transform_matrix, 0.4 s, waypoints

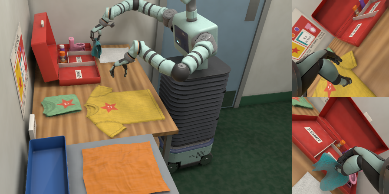R 604 -306 934, 0 0 -100, 100 -4 0, 0, tips 13 34 103, 18 47 105, 4 48 104. L 568 119 892, 0 0 -100, -96 26 0, 54, tips 12 -6 104, 18 -73 106, 3 -73 105. Base. Camera 985 1469 1671, -34 -77 -55, -93 36 7
right matrix: 0.038 0.999 -0.001 0.604 0.999 -0.038 -0.003 -0.306 -0.003 -0.001 -1.000 0.934; gripper: 0.000; thumb: 0.013 0.034 0.103; index: 0.018 0.047 0.105; middle: 0.004 0.048 0.104
left matrix: -0.264 -0.965 0.003 0.568 -0.965 0.264 0.000 0.119 -0.001 -0.003 -1.000 0.892; gripper: 0.054; thumb: 0.012 -0.006 0.104; index: 0.018 -0.073 0.106; middle: 0.003 -0.073 0.105
base: 0.000 0.000 0.000

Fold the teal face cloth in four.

right matrix: 0.090 0.996 -0.001 0.606 0.996 -0.090 -0.007 -0.318 -0.007 -0.001 -1.000 0.917; thumb: 0.014 0.042 0.100; index: 0.017 0.041 0.102; middle: 0.004 0.045 0.103
left matrix: -0.264 -0.965 0.003 0.568 -0.965 0.264 -0.001 0.119 0.000 -0.003 -1.000 0.892; thumb: 0.013 -0.006 0.104; middle: 0.004 -0.073 0.106
